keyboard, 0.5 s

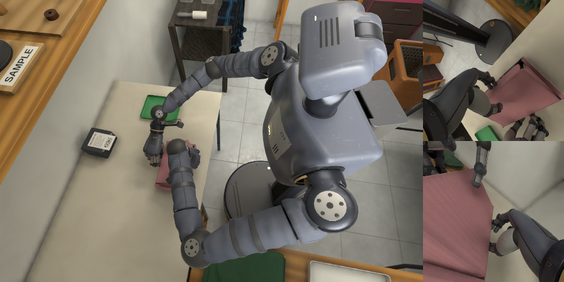R -281 973 371, -7 95 -30, -22 -31 -93, 30, tips 15 24 125, 24 69 125, 6 69 126, -10 40 66, -21 39 60. L -157 903 338, -50 80 34, -82 -56 12, 43, tips 15 -18 125, 24 -77 126, 7 -76 125, -10 -41 66, -22 -39 59. Base. Camera 1031, -4 90 43, 100 4 0

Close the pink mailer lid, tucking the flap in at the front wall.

R> x1 index 0 0 1 L> a4 f1 j1 x3 index -1 3 -1
